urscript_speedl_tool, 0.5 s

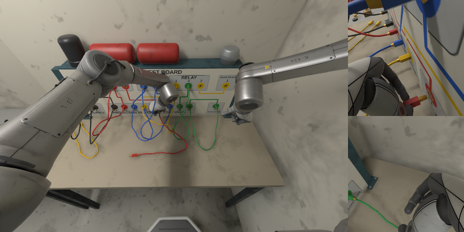R 253 460 422, -36 83 43, 92 39 1, 10, tips 17 32 122, 18 69 124, 7 47 80, -11 43 71. L -93 609 600, 18 93 33, 98 -20 3, 1, tips 17 -38 123, 19 -61 124, 7 -49 67, -11 -47 60. Base. Head -1 47. Camera 702, 0 74 68, 100 0 0

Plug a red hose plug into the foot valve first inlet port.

speedl(in_tool([0.000, 0.000, 0.000, 0.00, 0.00, 0.00]), a=5) # right
rq_move(231) # right
set_thumb([0.000, 0.000, 0.000]) # right
set_index([0.000, 0.000, 0.000]) # right
set_middle([0.000, 0.000, 0.000]) # right
set_ring([0.000, 0.000, 0.000]) # right
speedl(in_tool([0.001, 0.002, -0.001, 0.00, 0.00, 0.00]), a=5) # left
rq_move(255) # left
set_thumb([0.000, 0.000, 0.000]) # left
set_index([0.000, 0.000, 0.000]) # left
set_middle([0.000, 0.000, 0.000]) # left
set_ring([0.000, 0.000, 0.000]) # left
set_base([0.000, 0.000, 0.000])
set_head([0.00, 0.00])
